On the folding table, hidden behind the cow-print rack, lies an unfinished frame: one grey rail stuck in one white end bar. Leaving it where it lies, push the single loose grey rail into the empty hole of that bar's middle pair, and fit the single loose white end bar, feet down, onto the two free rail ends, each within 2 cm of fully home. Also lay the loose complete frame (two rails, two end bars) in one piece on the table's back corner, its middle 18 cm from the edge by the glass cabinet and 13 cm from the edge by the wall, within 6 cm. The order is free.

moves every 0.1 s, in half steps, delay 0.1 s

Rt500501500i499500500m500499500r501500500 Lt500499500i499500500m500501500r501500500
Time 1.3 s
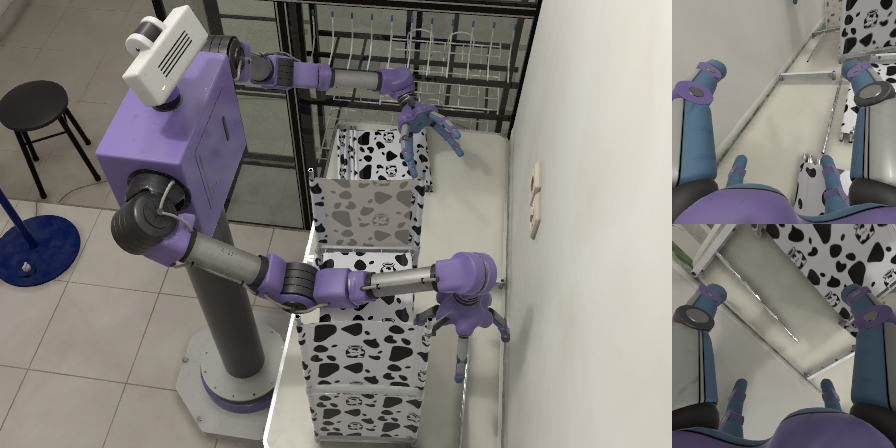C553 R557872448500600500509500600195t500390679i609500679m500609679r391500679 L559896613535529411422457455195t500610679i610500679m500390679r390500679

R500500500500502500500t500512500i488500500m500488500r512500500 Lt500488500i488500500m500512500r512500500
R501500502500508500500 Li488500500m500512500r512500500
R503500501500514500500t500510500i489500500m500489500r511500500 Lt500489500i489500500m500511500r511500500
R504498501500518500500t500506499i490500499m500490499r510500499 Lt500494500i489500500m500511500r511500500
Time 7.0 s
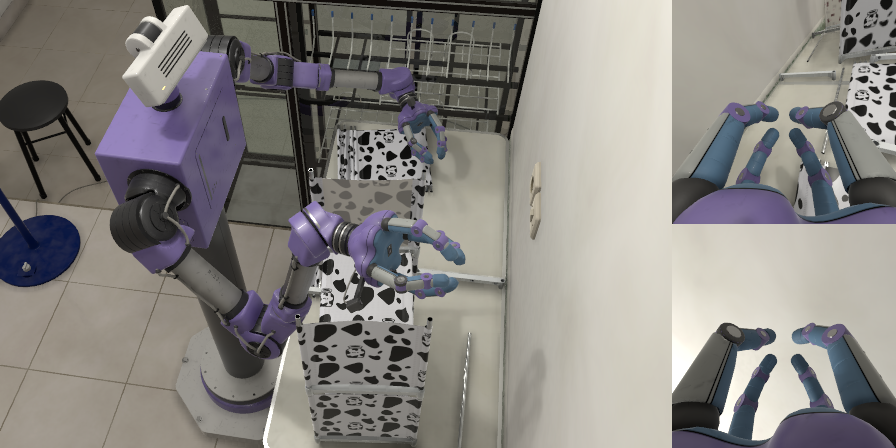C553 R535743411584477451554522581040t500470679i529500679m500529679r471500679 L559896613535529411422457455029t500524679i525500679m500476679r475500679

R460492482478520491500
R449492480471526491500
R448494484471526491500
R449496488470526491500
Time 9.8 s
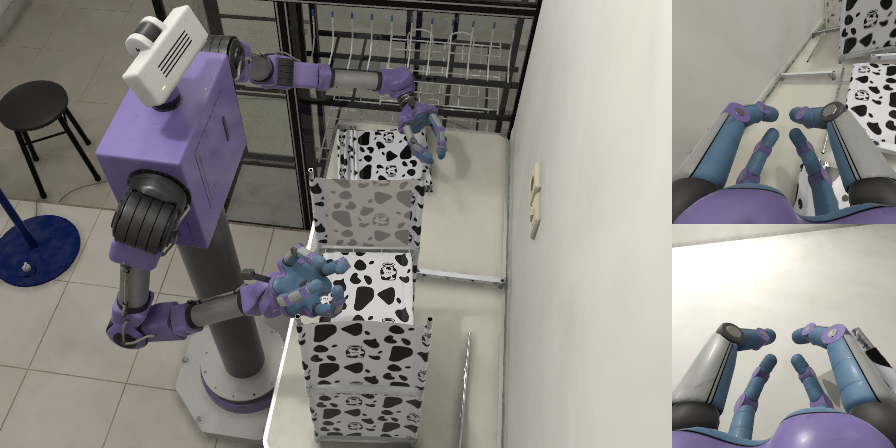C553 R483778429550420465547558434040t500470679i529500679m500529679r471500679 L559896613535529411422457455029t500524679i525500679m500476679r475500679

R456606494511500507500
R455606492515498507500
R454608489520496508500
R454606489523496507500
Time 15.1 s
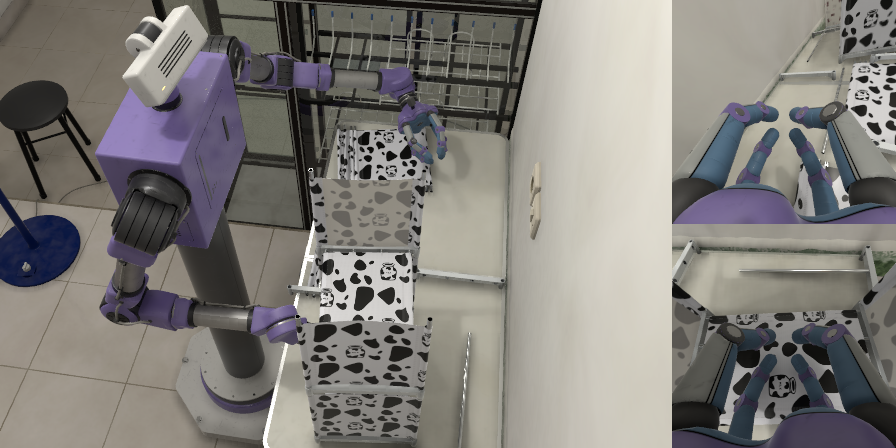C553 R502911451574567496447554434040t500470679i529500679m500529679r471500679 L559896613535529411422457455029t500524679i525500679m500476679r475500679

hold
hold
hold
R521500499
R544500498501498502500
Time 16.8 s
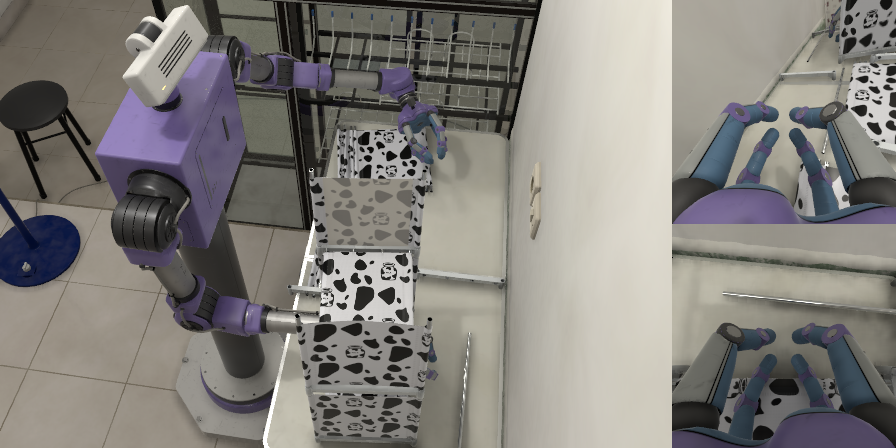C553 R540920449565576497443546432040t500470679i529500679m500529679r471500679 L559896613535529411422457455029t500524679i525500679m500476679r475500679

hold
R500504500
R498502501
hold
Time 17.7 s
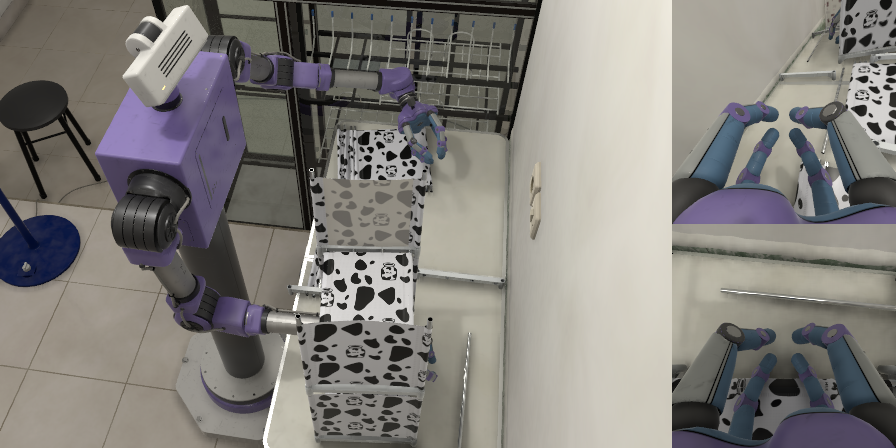C553 R539922449565576497443546432038t500470679i529500679m501528679r472499678 L559896613535529411422457455029t500524679i525500679m500476679r475500679

R477502500
R477504500m497503501r497503501
R477504502r497503501
R477504502m497504501
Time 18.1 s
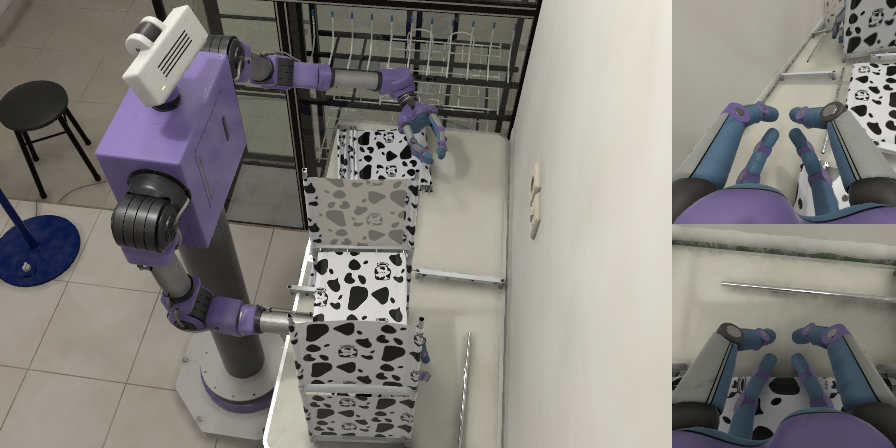C553 R535921449565576497443546432039t500470679i529500679m501528679r471499679 L559896613535529411422457455029t500524679i525500679m500476679r475500679

R477504502r497503501
R478504499
R479504501
R479504501r497502501
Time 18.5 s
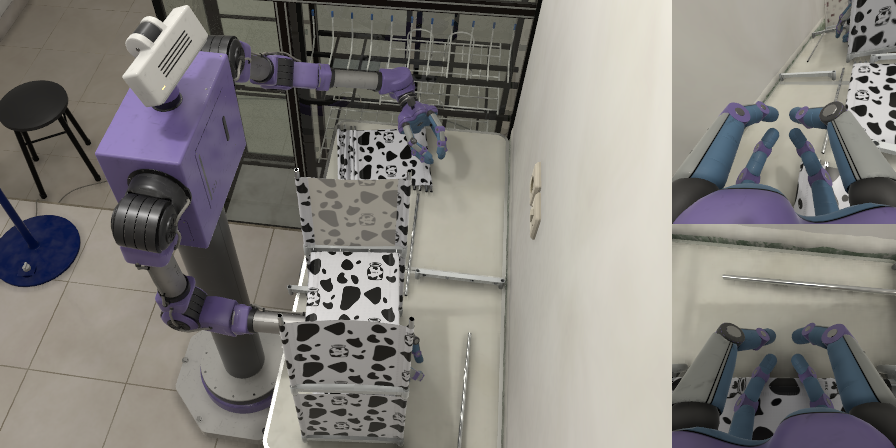C553 R530921449565576497443546432040t500470679i529500679m500529679r471500679 L559896613535529411422457455029t500524679i525500679m500476679r475500679

R481504500
R487506500m497503500
R492506501
hold
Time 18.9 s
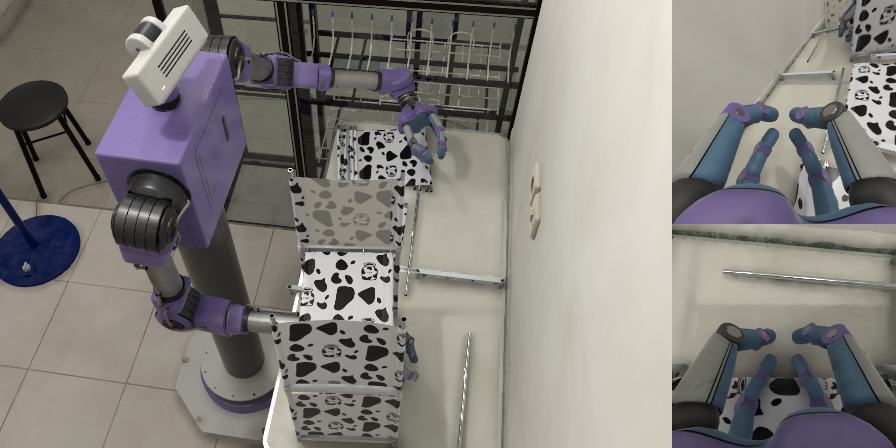C553 R527921449565576497443546432040t500470679i529500679m500529679r471500679 L559896613535529411422457455029t500524679i525500679m500476679r475500679

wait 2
Rm498504502
hold
Rr496502501
R500504500t500497499i503500500m498507501r493502500 L499502492500502500500
R504502499499500498500m498508501r492502500 L495508474501506502500
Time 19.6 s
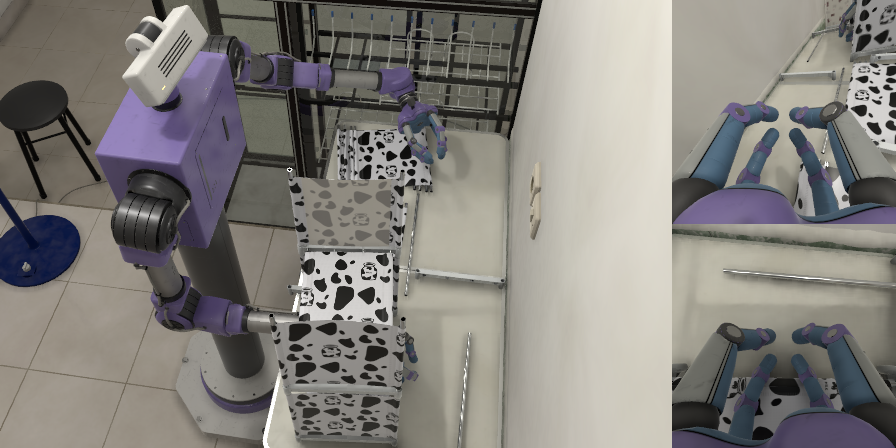C553 R527921449564576497443546432040t500470679i529500679m500530679r471500679 L559896613535529411422457455029t500524679i525500679m500476679r475500679

R512500498500502494500t500497500i503500500m498508501 L489518451504510505500
R518496498499502492500r493502501 L483528427508514510500
R522494503501502489500 L478534417513518513500
R527494510502500489500m501500500r500500501 L474538414515522514500
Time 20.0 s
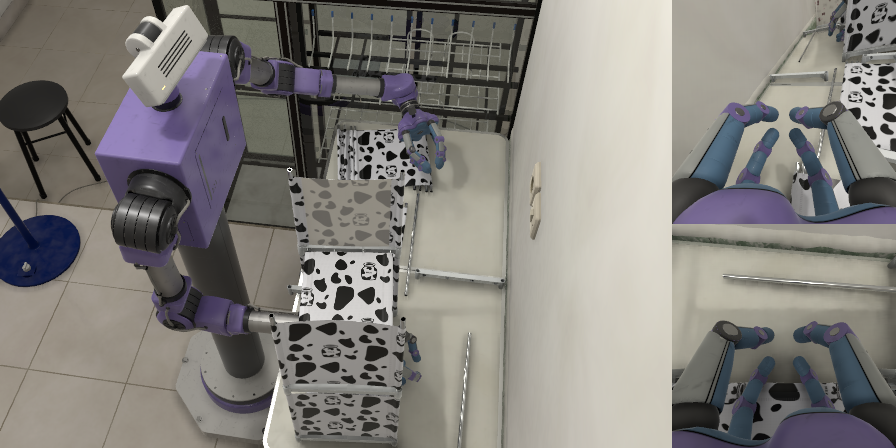C553 R529921449566575496443547432050t500467679i532500679m498536679r464502679 L556900603528533410420455459029t500524679i525500679m500476679r475500679

R528496520504498488500m502496499r504498500 L472540414518522515500
R527500529506498487500 L474540414520520516500
R522502533507498489500 L474538414522520516500
R515500526506496492500 L474536414524518515500
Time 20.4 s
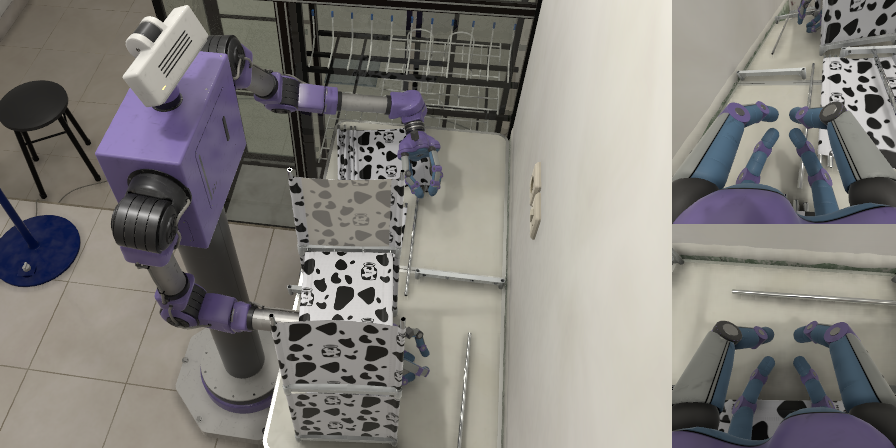C553 R535920453572569498448553433048t500467679i533500679m500535679r465501679 L550909585511546412420452465029t500524679i525500679m500476679r475500679

R512500515m500499500 L474538414526516514500
R505500507r501500500 L474536414528514514500
L478534423526512514500
R500500500 L484524440521508512500
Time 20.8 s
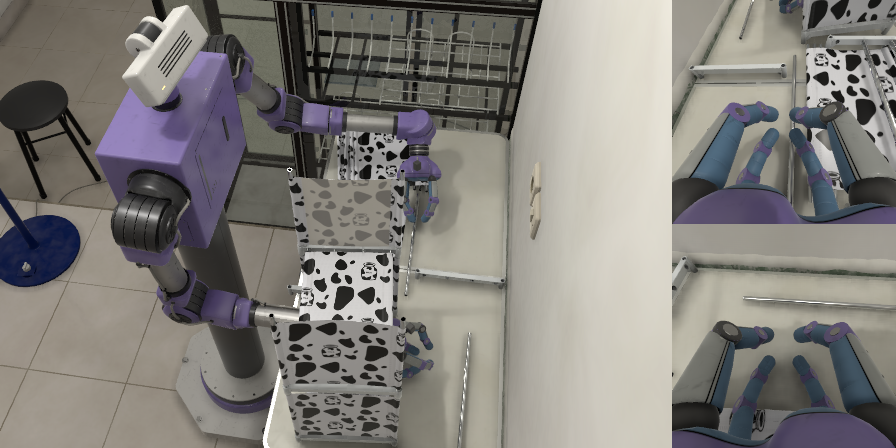C553 R538920457575567501451557434047t500467679i533500679m500533679r467500679 L544917567495561421421450466029t500524679i525500679m500476679r475500679

L488516464515504507500
L495508485
L499502496502502499500
hold
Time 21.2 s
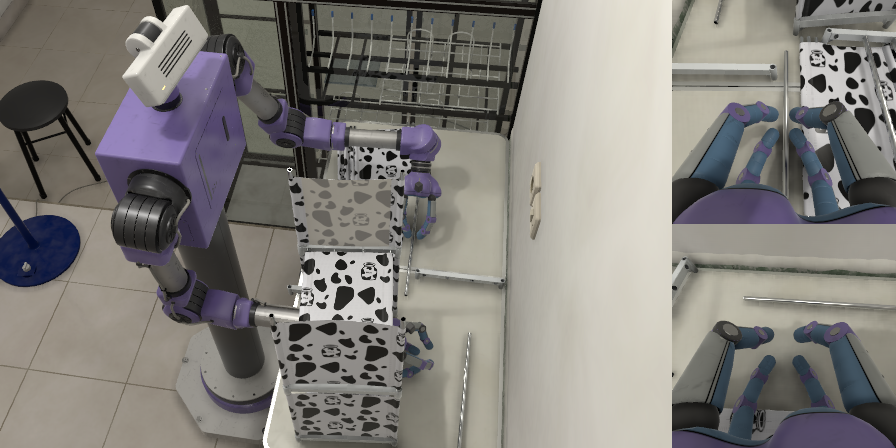C553 R538920457575566501451557434047t500467679i533500679m500533679r467500679 L541921558489569429422449463029t500524679i525500679m500476679r475500679

hold
L499500504506500500500
L501500510515500499500
L503500514524500496500
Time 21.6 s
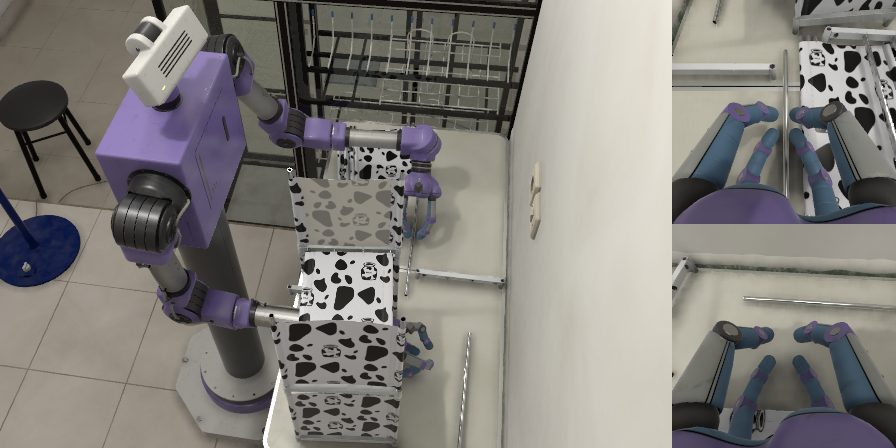C553 R538920457575566501451557434047t500467679i533500679m500533679r467500679 L541921559488571430422450462029t500524679i525500679m500476679r475500679

L503500516532500493500
L502500518534500495500
L502500518534500495500
L503500520536502494500
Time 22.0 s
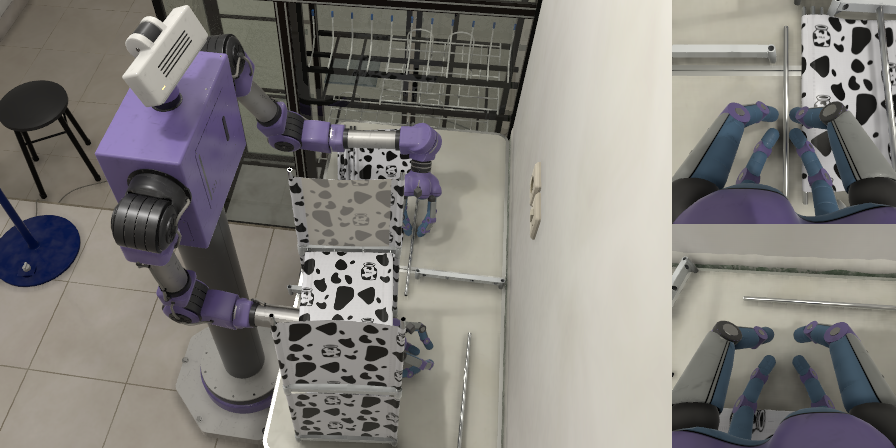C553 R538920457575566501451557434047t500467679i533500679m500533679r467500679 L542922563491584446420461453029t500524679i525500679m500476679r475500679

L504500518536502494500
L504500518536500494500
L504502518534500495500
L502500518534500495500
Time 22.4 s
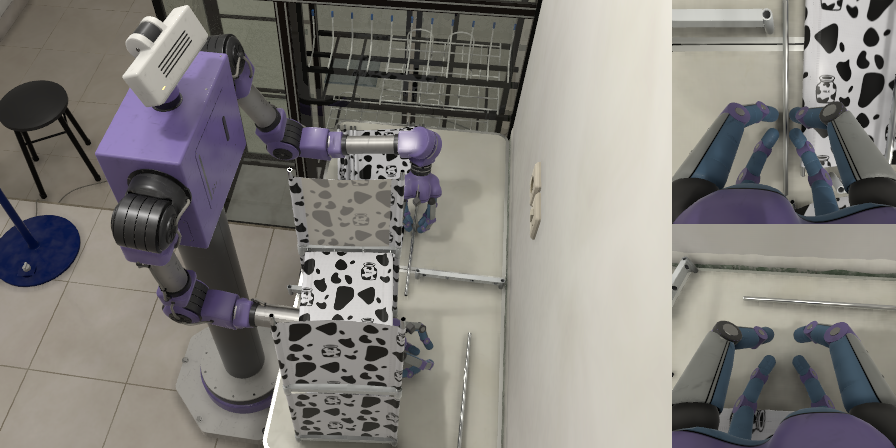C553 R538920457575566501451557434047t500467679i533500679m500533679r467500679 L543922568495595469419478446029t500524679i525500679m500476679r475500679

L504502518534500495500
L503514514530502496500
L501528510524502496500
L500532506516500497500
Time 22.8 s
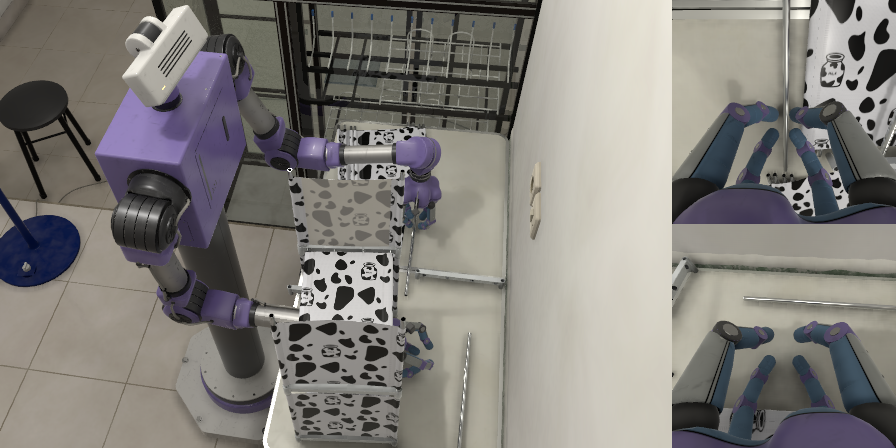C553 R538920457575566501451557434047t500467679i533500679m500533679r467500679 L544924572499600492418494443029t500524679i525500679m500476679r475500679

L499528503509500497500
L500524500
L500518500502500499500
L500512500
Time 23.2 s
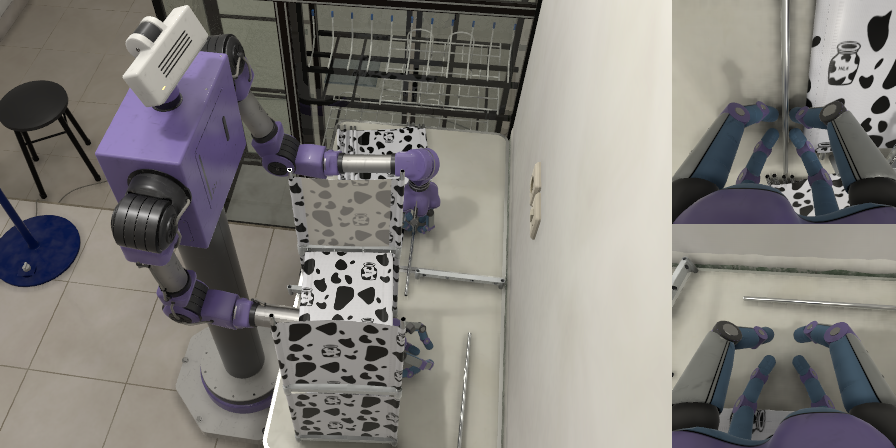C553 R538920457575566501451557434047t500467679i533500679m500533679r467500679 L544930573500600500418500443029t500524679i525500679m500476679r475500679

L500510500
Lt500501500
hold
L498510501t500501501
Li501499501
Lm501498501r499499501
L498504501i501499501
L498500501
L503498501500502500500t500502501
L506500500i501499500
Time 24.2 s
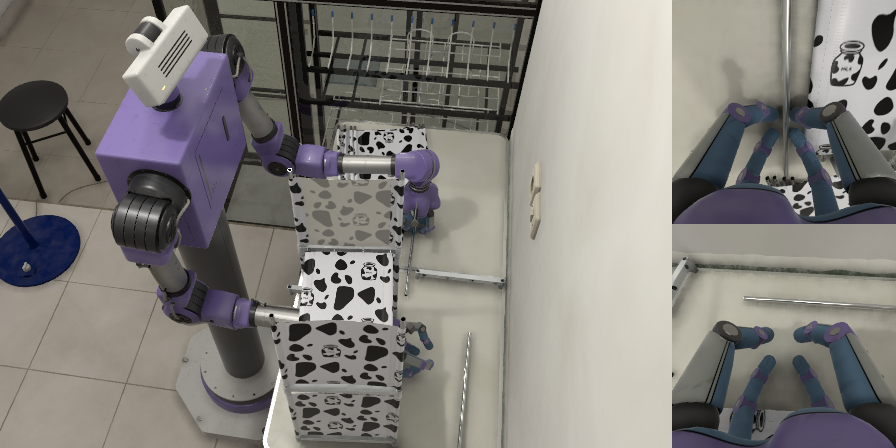C553 R538920457575566501451557434047t500467679i533500679m500533679r467500679 L544930573500600500418500443030t500524679i525500679m500475679r475500679

L510500499500504500500t500501500m499500500
L509502497t500500499i500500499
L506506498i500501500
L502508499t500499500
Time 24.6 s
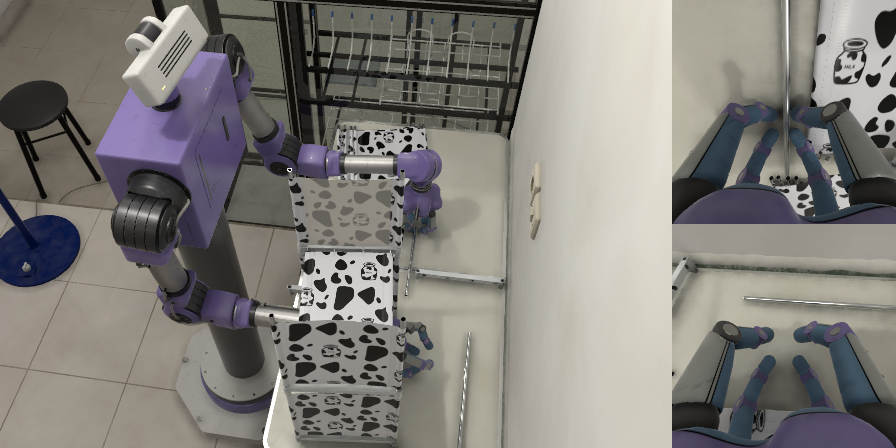C553 R538920457575566501451557434047t500467679i533500679m500533679r467500679 L545930573500600500417500445031t500526679i525499679m500475679r475500679

L500510500
hold
Lm501500500r500499500
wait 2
L498508501t500495500i495500500m500505500r505500500
L496504499
